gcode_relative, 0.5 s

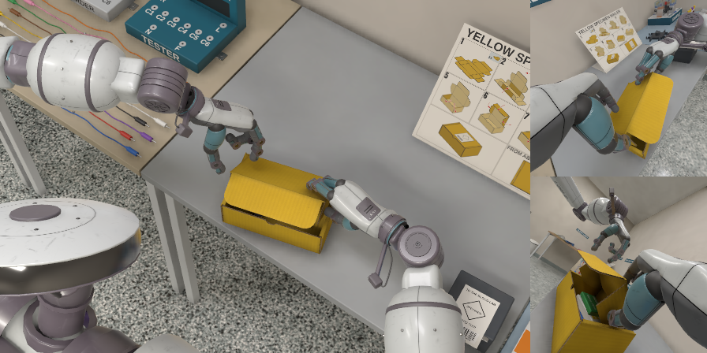R 672 -93 127, 17 69 -70, 6 70 71, 32, tips 21 23 153, 21 95 155, 9 54 91. L 613 85 194, -14 -20 -97, -87 49 2, 35, tips 22 -20 153, 22 -96 155, 9 -55 93. Base. Camera -56 -478 1483, 44 32 -84, 59 -81 0

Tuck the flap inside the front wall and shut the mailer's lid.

T1 G91 G1 X0.0 Y0.0 Z0.0 A0.0 B0.0 C0.0 S30.1
T2 G91 G1 X-3.3 Y-46.5 Z-16.8 A-0.8 B8.3 C18.3 S35.1
